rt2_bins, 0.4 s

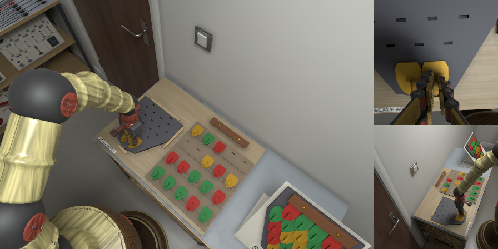R 452 224 51, -14 0 -99, 0 -100 0, 7. Base. Camera 284 -223 1042, 36 29 -89, 65 -76 2

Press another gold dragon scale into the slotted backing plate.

0 128 129 132 128 124 128 216 128 128 128
